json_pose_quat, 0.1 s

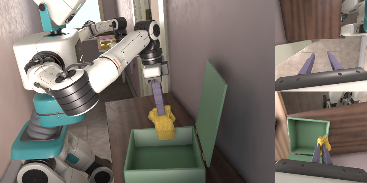R 410 -311 164, 10 -1 -99, 25 97 1, 9. L 333 283 130, 0 -1 -100, -99 -15 0, 56. Base. Camera 278 -1059 532, 8 93 -36, 99 -12 -10
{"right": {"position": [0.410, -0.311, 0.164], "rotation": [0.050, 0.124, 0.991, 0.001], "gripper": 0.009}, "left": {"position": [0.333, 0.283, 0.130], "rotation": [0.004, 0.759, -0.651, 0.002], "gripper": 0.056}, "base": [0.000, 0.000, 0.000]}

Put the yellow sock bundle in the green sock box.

{"right": {"position": [0.405, -0.340, 0.131], "rotation": [0.051, 0.098, 0.994, -0.005], "gripper": 0.004}, "left": {"position": [0.333, 0.283, 0.131], "rotation": [0.003, 0.759, -0.651, 0.001]}}
